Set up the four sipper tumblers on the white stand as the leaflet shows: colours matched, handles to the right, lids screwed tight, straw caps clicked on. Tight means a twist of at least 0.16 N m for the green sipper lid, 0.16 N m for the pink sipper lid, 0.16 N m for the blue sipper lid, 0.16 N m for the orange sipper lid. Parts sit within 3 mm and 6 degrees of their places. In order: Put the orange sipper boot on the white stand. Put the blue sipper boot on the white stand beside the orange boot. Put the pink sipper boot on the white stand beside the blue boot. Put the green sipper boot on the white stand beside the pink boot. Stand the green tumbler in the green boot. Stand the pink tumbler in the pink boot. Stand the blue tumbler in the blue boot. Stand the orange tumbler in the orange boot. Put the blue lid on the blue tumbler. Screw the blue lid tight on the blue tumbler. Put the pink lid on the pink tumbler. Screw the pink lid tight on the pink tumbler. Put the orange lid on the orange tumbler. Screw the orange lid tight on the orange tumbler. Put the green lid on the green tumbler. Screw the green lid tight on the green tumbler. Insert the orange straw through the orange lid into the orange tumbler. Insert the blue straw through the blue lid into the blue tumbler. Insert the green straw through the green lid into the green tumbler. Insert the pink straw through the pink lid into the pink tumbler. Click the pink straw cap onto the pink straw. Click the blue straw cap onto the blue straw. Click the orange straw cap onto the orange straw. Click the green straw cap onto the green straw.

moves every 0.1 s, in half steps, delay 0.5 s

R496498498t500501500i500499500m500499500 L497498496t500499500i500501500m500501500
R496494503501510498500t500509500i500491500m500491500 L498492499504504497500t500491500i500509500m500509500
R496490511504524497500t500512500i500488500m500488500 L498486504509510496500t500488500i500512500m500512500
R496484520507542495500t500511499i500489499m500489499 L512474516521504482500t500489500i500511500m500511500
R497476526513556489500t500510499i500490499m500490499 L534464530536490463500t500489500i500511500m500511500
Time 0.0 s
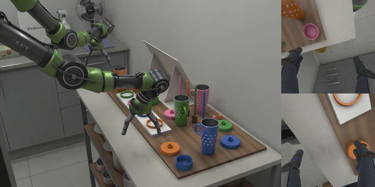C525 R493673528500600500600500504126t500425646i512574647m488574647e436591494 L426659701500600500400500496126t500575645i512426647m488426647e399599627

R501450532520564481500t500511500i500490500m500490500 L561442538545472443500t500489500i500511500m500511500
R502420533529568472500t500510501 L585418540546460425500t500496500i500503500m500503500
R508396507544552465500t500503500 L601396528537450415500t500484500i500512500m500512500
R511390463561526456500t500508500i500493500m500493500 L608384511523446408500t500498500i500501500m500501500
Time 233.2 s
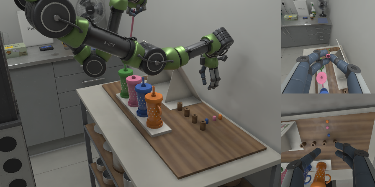C525 R569642573500600500541500409036t500473646i512526647m488526646e502588513 L488572627489562578599500514000t500510646i512490646m488497645e441616578

L493538488t500493497
L496516493t500496498i500507497m500500499
L497504497t500498499i500505498m500498501
hold
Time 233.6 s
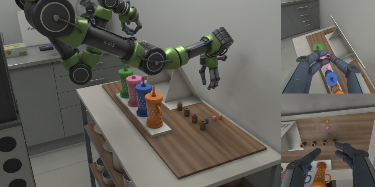C525 R569642573500600500541500409036t500473646i512526647m488526646e502588513 L485594620512581557599495486000t500509646i512491646m488498645e422626581

hold
L497500500503500497500
L497502500508500494500
L497504500511500491500
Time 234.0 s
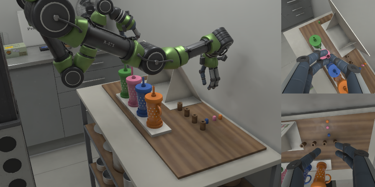C525 R569642573500600500541500409036t500473646i512526647m488526646e502588513 L484603618518588544597492477000t500509645i512491646m488499645e414629582

L497504500511500491500
L497506500506500492500
L497512500
L497516500
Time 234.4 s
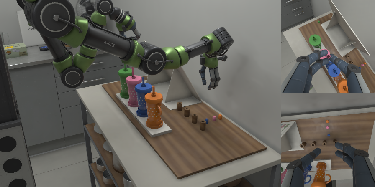C525 R569642573500600500541500409036t500473646i512526647m488526646e502588513 L484603618518588544597492477000t500510646i512491646m488497646e413629582

L497520500502500499500
L499520498
L499518498
hold
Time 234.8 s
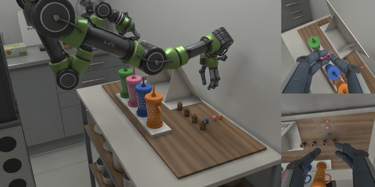C525 R569642573500600500541500409036t500473646i512526647m488526646e502588513 L484604618522584549596489476000t500510646i512491646m488497646e408630580

Lt500495498i500505498m500501499
Lt500496499i500504499
Lt500497499m500499500
Lm500499500
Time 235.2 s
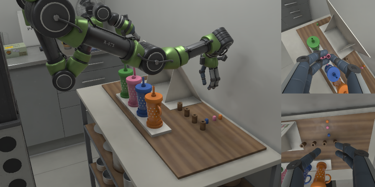C525 R569642573500600500541500409036t500473646i512526647m488526646e502588513 L484607618523584550596488476000t500510646i512491646m488497646e404631578

Lt500496498i500503499
hold
hold
hold
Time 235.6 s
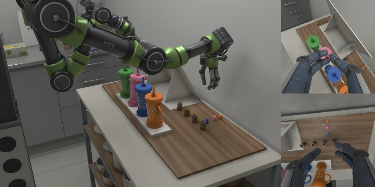C525 R569642573500600500541500409036t500473646i512526647m488526646e502588513 L484609618523584550596488476000t500509645i512491646m488498645e403631578

hold
L497500497498500501500
L497498497496500501500
L496496495494500502500
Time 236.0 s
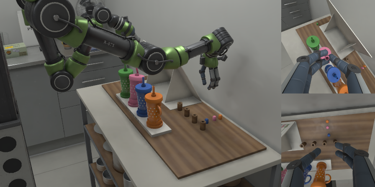C525 R569642573500600500541500409036t500473646i512526647m488526646e502588513 L484609618523584550596488476000t500508645i512491646m488497645e403631578

L496496495494500502500
L496496495494500502500
L496496495493500504500
L495496497493500504500t500496499i500504499m500502500
L497496497491500502500t500495498i500505498
